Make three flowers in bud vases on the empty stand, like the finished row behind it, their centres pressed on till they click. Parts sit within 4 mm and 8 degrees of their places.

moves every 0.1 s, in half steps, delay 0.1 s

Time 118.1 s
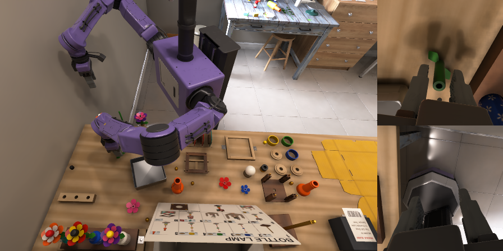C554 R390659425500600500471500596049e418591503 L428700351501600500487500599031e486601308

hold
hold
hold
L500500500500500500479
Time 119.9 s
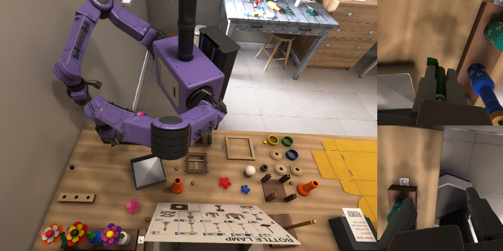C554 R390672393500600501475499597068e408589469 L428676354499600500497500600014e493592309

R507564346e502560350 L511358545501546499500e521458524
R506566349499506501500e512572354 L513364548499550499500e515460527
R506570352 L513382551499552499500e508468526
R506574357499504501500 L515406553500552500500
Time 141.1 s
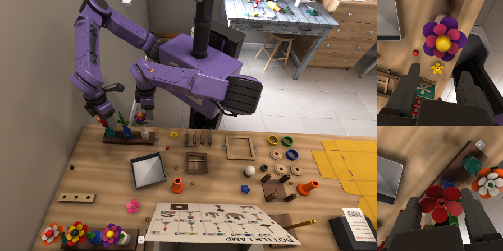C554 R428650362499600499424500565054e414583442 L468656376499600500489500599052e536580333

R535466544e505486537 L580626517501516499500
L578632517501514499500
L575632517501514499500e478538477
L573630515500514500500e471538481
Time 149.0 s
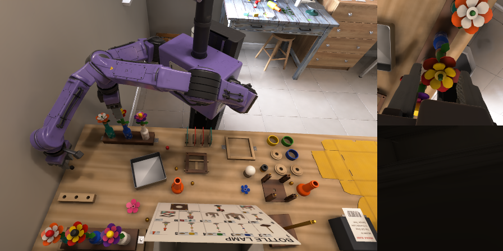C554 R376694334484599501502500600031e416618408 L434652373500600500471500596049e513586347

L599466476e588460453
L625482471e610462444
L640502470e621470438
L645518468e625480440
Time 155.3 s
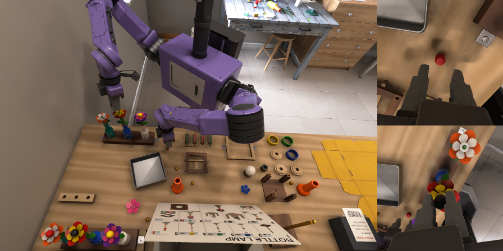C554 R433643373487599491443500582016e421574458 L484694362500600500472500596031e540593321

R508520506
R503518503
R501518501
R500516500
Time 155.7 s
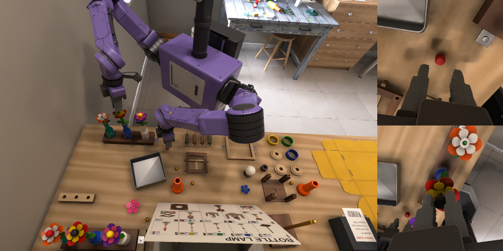C554 R434646374487599491443500582016e421574458 L484694362500600500472500596031e540593321

R500518500
R500518500
R500518500
R500518500
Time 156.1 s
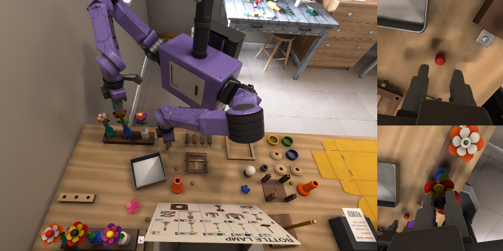C554 R434649374487599491443500582016e420574457 L484694362500600500472500596031e540593321

R500518500
R500522500
R499524501
R499526501
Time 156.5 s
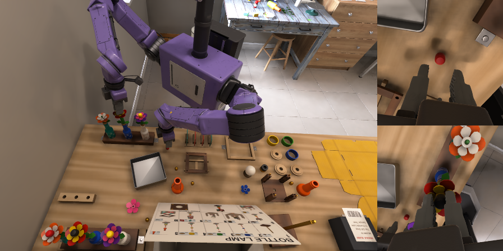C554 R434650374487599490443500582016e420574457 L484694362500600500472500596031e540593321

R499524501
R499514501
R499506501
R497498500e497504500
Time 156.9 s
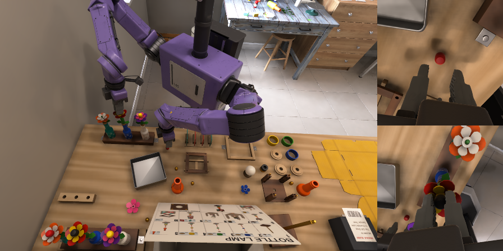C554 R434650374486599490443501582016e420574457 L484694362500600500472500596031e540593321

R497490500e497502500
Re497502500
R500488500
hold
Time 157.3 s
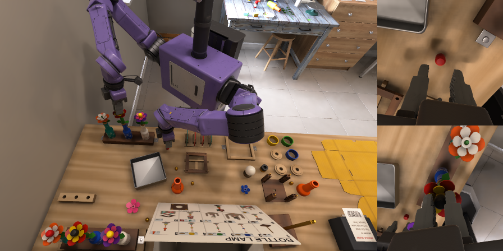C554 R434649374487599491443500582016e420575458 L484694362500600500472500596031e541593321

hold
hold
R500500500
L500502500
L497516497
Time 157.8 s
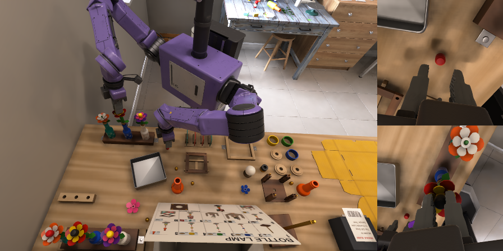C554 R434648374487599491443500582016e420574458 L484694362500600500472500596031e541593321

L494534497
R500506500 L494552497
R500510500 L496560499e468532495
R500510500 L497550500e473528495
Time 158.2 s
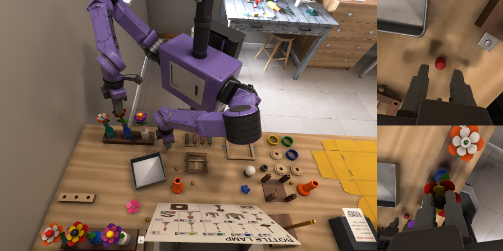C554 R434648374487599491443500582016e420574458 L483698362500600500471500596031e538595321

R500508500 L499536499e482522495
Le490512498
L500510500
hold
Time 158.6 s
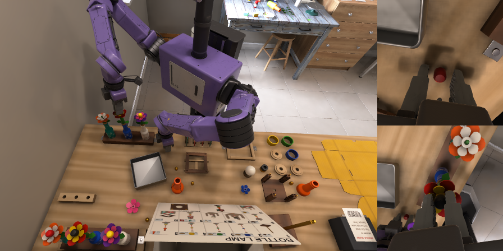C554 R434650374487599491443500582016e420575457 L483705362500600500471500596031e535598320

R500500500500500500513 L500502500499500501469
L500500500
hold
L500500500500500500500
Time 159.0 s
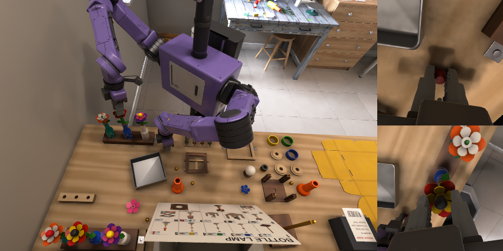C554 R434650374487599491443500582029e420575457 L483705362500600500472500596016e534598320

R500498500 L500498500
R500490500 L500486500
R499478504 L500470500
R490464524e494504534 L493444498500498500500e524474505
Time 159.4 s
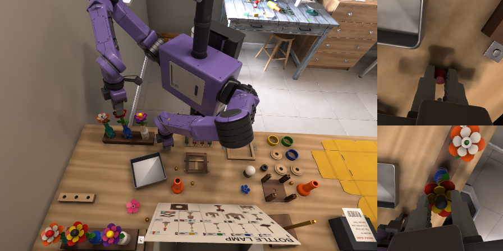C554 R434650374487599491443500582029e420575457 L483705362500600500472500596016e534598320

R477456551500500500540e472524560 L483420497500494500500e531466509
R462464579500500500540e446556588 L472396494500492500500e535460513
R449480600500500500524e429588602 L463382491500490500500e534456517
R443502611e425616609 L453376489499488499500e525456523
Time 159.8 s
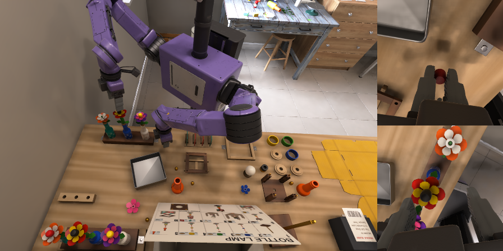C554 R431643381487599491443500582070e417577465 L481693361499600500469500595016e539594321

R442518612e432632608 L442378486500484500500
R449524600e450624595 L428386483501480499500
R458524583e469606575 L417394480501476499500
R472518555 L408400477500474500500
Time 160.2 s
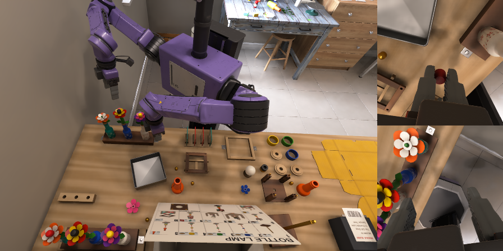C554 R422645397488599490443501582070e407595481 L472674359500600500461500592016e542587324

L404404476500474500500
L403404475500474500500
L404408476500474500500
L415418479499476501500e450492537
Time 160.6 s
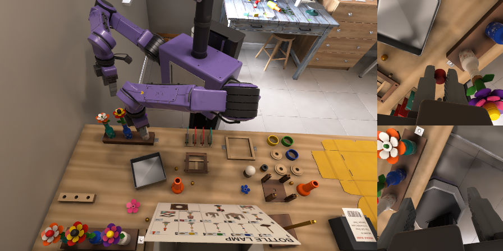C554 R420647402487599491443500582070e405604487 L457660355501600500449500586016e536583330

L431432483499480501500e457496530
L453456489e473500518
Le486500511
hold
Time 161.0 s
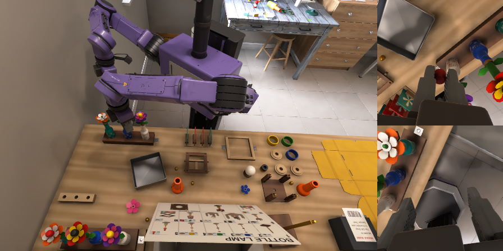C554 R420647402487599491443500582070e405604487 L448650353500600500441501580016e529582336

hold
L500498500
hold
B501500499
B503500491
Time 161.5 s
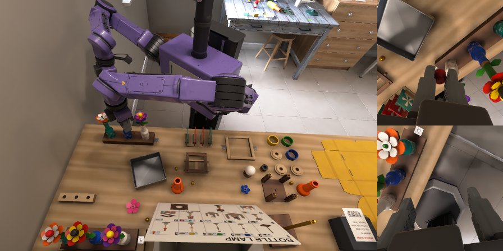C554 R420647402487599491443500582070e405604487 L446649352500600499440501580016e528582337

B508500476
R499500501 L499500501 B514500458
L494502503 B519499446
R494502503 B522499440
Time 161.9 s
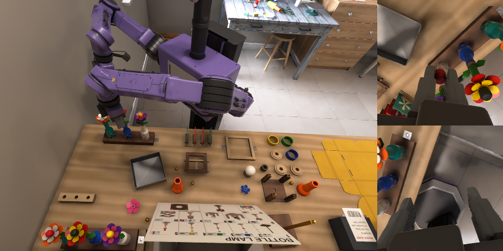C554 R416647408486599492449500586070e407604494 L439649356500600500446500584016e519582334

B523499438
R501500501 B521499440
B518499446
B514500458
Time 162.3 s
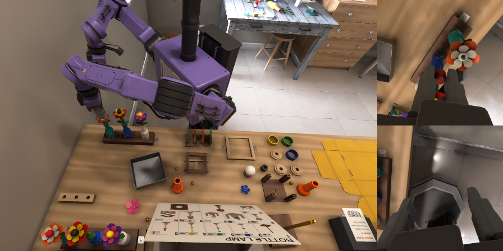C554 R405647424485599495468500595070e414604509 L417649369500600499465501594016e494582331

B509500474
L503498497501500501500
R503498494 L504498496
hold
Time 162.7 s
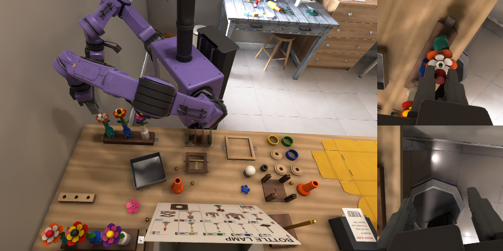C554 R402647429485599496474500597070e418604514 L411649373500600499470501596016e482582331

hold
hold
hold
hold
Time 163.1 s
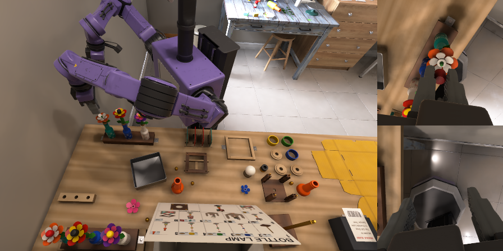C554 R403647429485599496474500597070e418604514 L411649373500600500470500596016e483582331

hold
hold
hold
L504524504
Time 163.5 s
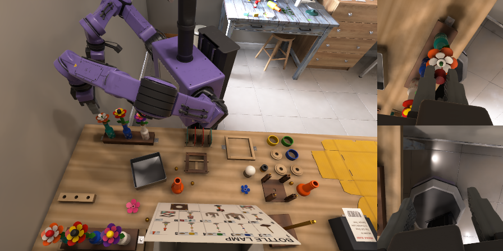C554 R403647429485599496475500597070e418604514 L411649373500600500471500596016e483582331

L508544509
L511550509
L508540506
L503528503
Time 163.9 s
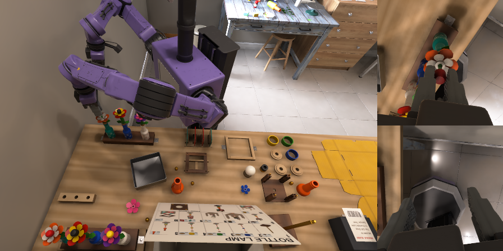C554 R403647429485599496475500597070e418604514 L412655375500600500471500596016e482583330

L501520501
L500518500
L500518500
L500518500
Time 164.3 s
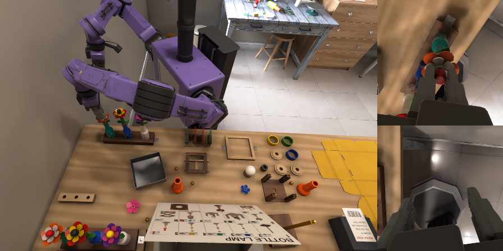C554 R403647429485599496474500597070e418604514 L413658375500600500471500596016e481584330

L500518500
L501518501e494510494
L501518499
L501520499
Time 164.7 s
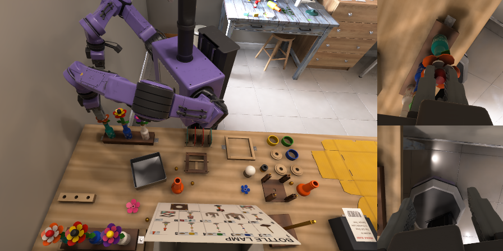C554 R403647429485599496474500597070e418604514 L413660375499600500471500596016e481584330

L501524499
hold
hold
L500514500
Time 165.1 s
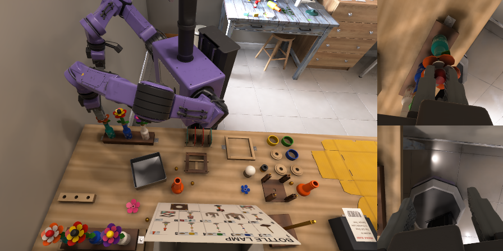C554 R403647429485599496474500597070e418604514 L413660375499600500471500596016e481585329

L500506500
L500498500
L500490500
L500488500
hold
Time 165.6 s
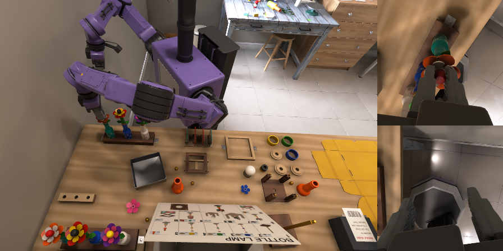C554 R403647429485599496474500597070e418604514 L413660375500600500471500596016e481585330

hold
hold
hold
hold
L501504499
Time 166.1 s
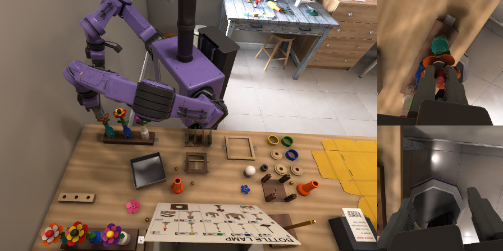C554 R403647429485599496474500597070e418604514 L413659375500600500471500596016e481584330

L501508499
L501510499
L500508500500500500513
hold
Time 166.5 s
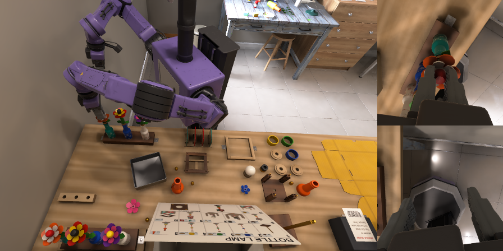C554 R403647429485599496474500597070e418604514 L413660375500600500471500596016e481584330

hold
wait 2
L500488500
L496476496
L479470478e497504497
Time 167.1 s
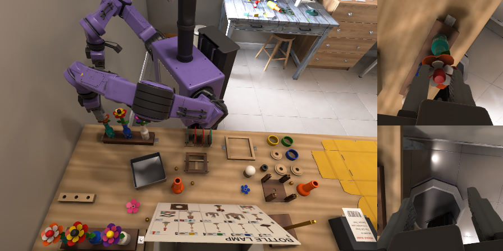C554 R403647429485599496474500597070e418604514 L413660375500600500471500596029e481584330

L455472457500500500540e487516496
L433482434500500500540e475530494
L418492418500500500536e465540498
L411504411e458548502
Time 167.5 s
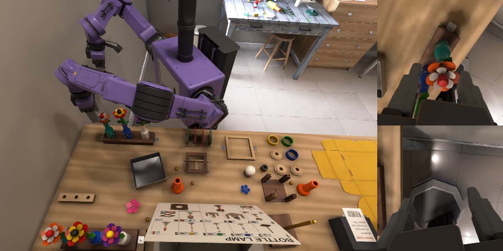C554 R403647429485599496474500597070e418604514 L408656370500600500471500596065e480586330

L409508410500500500500e453554506
L419510420e455552511
L432510433
L457508456
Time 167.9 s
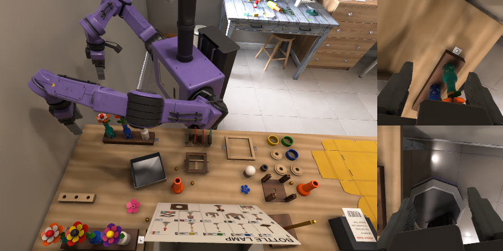C554 R403647429485599496474500597070e418604514 L396656359500600500471500596070e473593330

L476504476
hold
L497500497
hold
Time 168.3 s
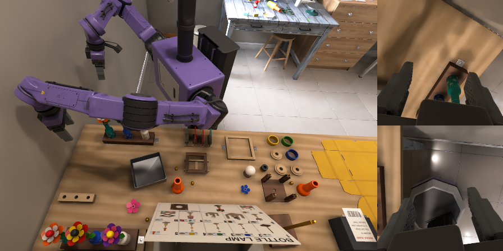C554 R403647429485599496474500597070e418604514 L389657352500600500471500596070e470597331

hold
hold
hold
hold
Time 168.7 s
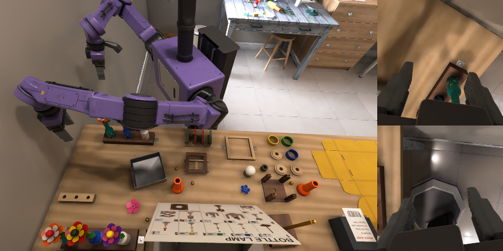C554 R403647429485599496474500597070e418604514 L389657351500600500471500596070e470597331

hold
hold
hold
hold
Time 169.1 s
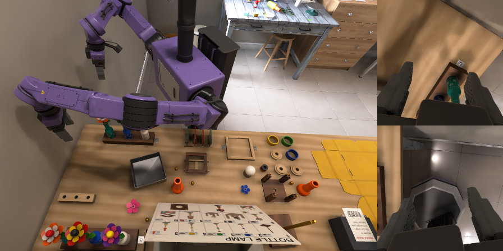C554 R403647429485599496474500597070e418604514 L389657351500600500471500596070e470597332

done
